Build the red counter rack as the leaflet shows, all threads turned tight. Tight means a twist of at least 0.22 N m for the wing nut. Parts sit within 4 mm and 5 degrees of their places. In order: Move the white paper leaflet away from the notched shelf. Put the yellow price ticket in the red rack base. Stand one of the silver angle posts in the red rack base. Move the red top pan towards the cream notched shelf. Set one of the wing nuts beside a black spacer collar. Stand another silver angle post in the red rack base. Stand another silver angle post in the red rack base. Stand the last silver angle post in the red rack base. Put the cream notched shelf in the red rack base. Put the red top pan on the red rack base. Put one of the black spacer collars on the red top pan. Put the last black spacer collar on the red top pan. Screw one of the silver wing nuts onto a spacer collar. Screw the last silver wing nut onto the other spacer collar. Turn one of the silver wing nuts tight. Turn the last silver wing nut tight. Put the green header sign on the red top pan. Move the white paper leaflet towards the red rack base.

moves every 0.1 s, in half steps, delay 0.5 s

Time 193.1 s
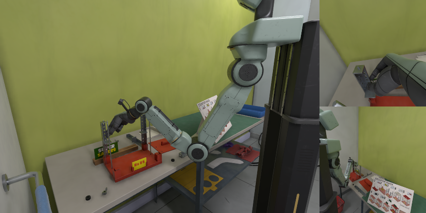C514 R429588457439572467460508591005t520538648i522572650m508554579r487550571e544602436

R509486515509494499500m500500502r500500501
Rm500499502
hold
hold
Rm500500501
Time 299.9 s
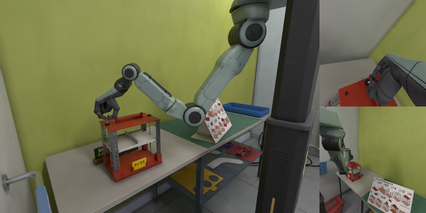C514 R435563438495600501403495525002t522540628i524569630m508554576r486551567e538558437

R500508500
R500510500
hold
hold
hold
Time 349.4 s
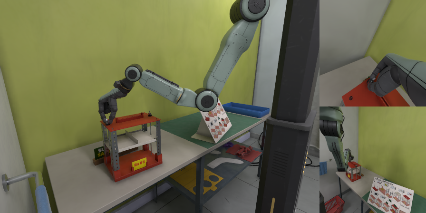C514 R436563438488598486413497549001t518542648i522571649m508554576r486552568e551541438

Rt503503499i500497499
Rt503504499i500495499m500500501r500499500
Rt503507498i501491497
R500500500500504500500t503508498
R501500497498526501500
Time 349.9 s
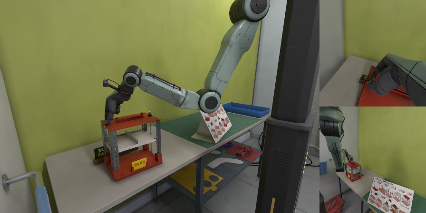C514 R437563437469594487455497589001t518543648i522572649m508554576r486552568e552541433

R502500495497548503500m500500499
R501500493499552503500t503509498i502491498
R499500494501548502500
R500500496500546500500i502490497
R500500496500546500500t503507498i501492497
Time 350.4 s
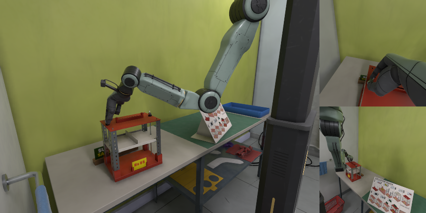C514 R437563437467594489461497592001t519542648i521572649m508554576r486551568e551540432

R498500495501548497500t502505499i500494498
R498500495500544496500t502504499i500495499
R498500496498526496500i500495499m500500501
Rt502503499
Rt502502500i500495499
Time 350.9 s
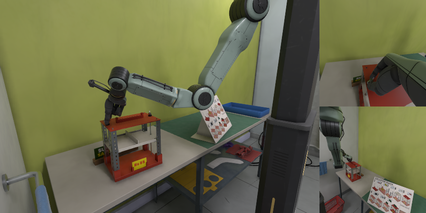C514 R437563437463593504505498600001t519543648i522572650m508554575r486551568e541534425

Rt501501500i500496499m500500502r500500501
R500500500500498500500i500497499
R500500500500490500500t500501500i500499500m500500501
R502498499501482502500t500500499i500501500m500500499r500500499
R501492502501482502500t500499500r500500499
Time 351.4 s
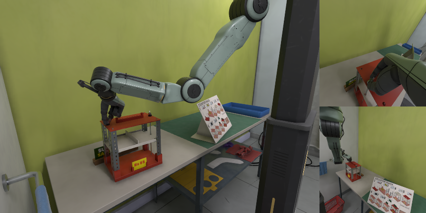C514 R437563436467593514534498594001t519543648i521573650m508554576r486551568e530526421

R501484502501484502500i500501500
R501472502501486502500t500498500
R501468502500488500500t500495500i500503500m500500502r500499503
R500478500500500500500m500501505r500498507
R500494500500508500500i499501500m500499505r500497508
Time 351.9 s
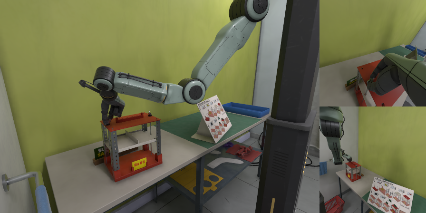C514 R437563436466593512527498596003t519542648i521574650m508554577r486551568e533528422

R501500502500486500500t500498500m500499509r500498508
R500502504500456500500
R501500508500436500500m499500506r500500503
R501498508501430497500
R499498507502428495500m500500502
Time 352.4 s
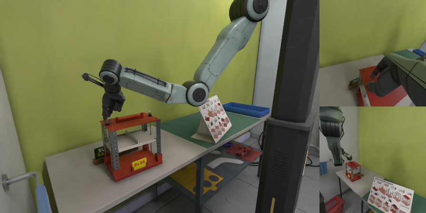C514 R437556437464593509518498598008t519538648i521577650m508554579r486550571e535530423

R496498506503428492500r500500501
R493498503508430488500m500500501
R492498501510432489500
R495498502513434490500
R498500501517434490500
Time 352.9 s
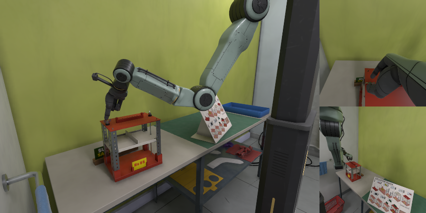C514 R437557437466594494476498597010t519536648i521577650m508553588r486548579e545537429

R497498499519432489500
R495498498521432493500
R496498495523432496500
R498500496525432497500
R500500496525430502500
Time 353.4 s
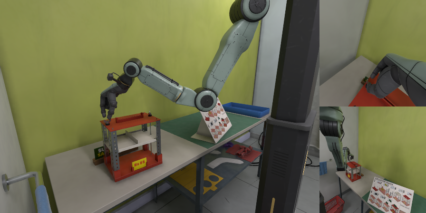C514 R436556437484598485421497561009t519536648i521577650m508553589r486548580e549540436

R503500497524430505500
R504500498523432507500
R503500497520432511500
R504500498518432512500
R504500500515432513500
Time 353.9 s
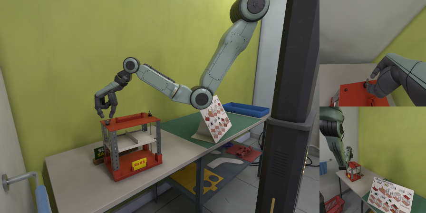C514 R436556437496600501400496500009t519536648i521577650m508553589r486548580e545538440

R503502503510432513500
R503502503507434510500
R503502503504438509500
R502504504501446506500
R502512504500454504500
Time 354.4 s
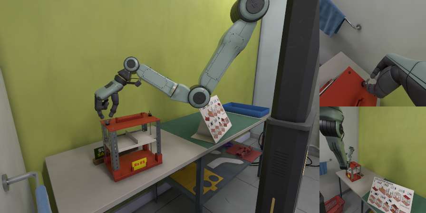C514 R436556437482597516422496437009t519536648i521577650m508553589r486548580e544537444

R502520504501470502500
R501526502
R500524500
R502518499500500500500
R502510499
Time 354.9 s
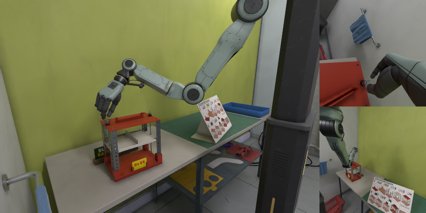C514 R436557437464593505472495404009t519536648i521577650m508553589r486548580e539534450

hold
hold
hold
R498498501499514498500t500501501i500497500
R498498501499530498500t501504501i501496500
